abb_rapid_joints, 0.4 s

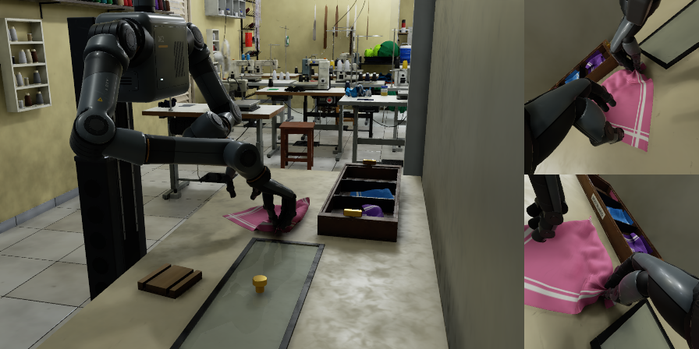R joints 6 48 -40 109 37 -45 5, 495 -178 33, 0 0 -100, 78 63 0, 0, tips 16 42 124, 24 56 124, 6 54 125, -13 49 121. L joints 23 19 -82 109 -13 -92 90, 366 -72 70, 1 0 -100, -100 -3 -1, 45, tips 17 -16 123, 26 -78 125, 6 -77 124, -15 -78 121. Torso joints 759. Base. Camera 792 -1398 501, -26 93 -26, 96 27 -1
T_ROB_R: MoveAbsJ [6.4,47.7,-39.6,108.9,36.9,-44.7,4.9], vmax, fine, tool0;
T_ROB_R: g_MoveTo 0.0;
T_ROB_R: Set_thumb [16.5,41.8,123.9];
T_ROB_R: Set_index [24.3,55.7,124.0];
T_ROB_R: Set_middle [5.6,54.1,125.2];
T_ROB_R: Set_ring [-12.7,49.0,121.1];
T_ROB_L: MoveAbsJ [23.1,19.1,-82.0,108.8,-12.9,-92.0,90.5], vmax, fine, tool0;
T_ROB_L: g_MoveTo 44.8;
T_ROB_L: Set_thumb [16.8,-16.3,123.2];
T_ROB_L: Set_index [26.4,-77.8,124.5];
T_ROB_L: Set_middle [5.6,-77.4,124.4];
T_ROB_L: Set_ring [-15.4,-78.1,121.3];
Set_torso [758.9];
Set_base [0.0,0.0,0.0];

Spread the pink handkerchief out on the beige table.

T_ROB_R: MoveAbsJ [6.4,47.6,-39.6,109.0,36.8,-44.8,5.0], vmax, fine, tool0;
T_ROB_R: Set_thumb [19.5,62.1,115.5];
T_ROB_R: Set_index [23.5,46.6,120.6];
T_ROB_R: Set_middle [5.6,46.2,121.5];
T_ROB_R: Set_ring [-12.7,49.3,120.4];
T_ROB_L: MoveAbsJ [20.6,15.8,-84.8,101.2,-15.8,-89.3,95.1], vmax, fine, tool0;
T_ROB_L: Set_thumb [16.9,-16.2,123.2];
T_ROB_L: Set_index [26.2,-77.9,124.5];
T_ROB_L: Set_middle [5.6,-77.5,124.4];
T_ROB_L: Set_ring [-15.4,-78.2,121.3];
